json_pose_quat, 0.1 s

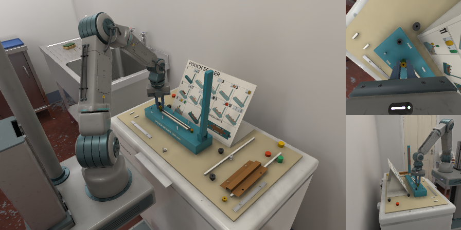R 476 263 94, 0 0 -100, 85 -53 0, 15. Base. Camera -73 -601 764, 48 66 -58, 78 -62 -6
{"arm": {"position": [0.476, 0.263, 0.094], "rotation": [0.002, -0.876, -0.482, -0.001], "gripper": 0.015}, "base": [0.000, 0.000, 0.000]}

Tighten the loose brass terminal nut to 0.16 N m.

{"arm": {"position": [0.476, 0.262, 0.095], "rotation": [0.002, -0.882, -0.472, -0.001], "gripper": 0.007}}
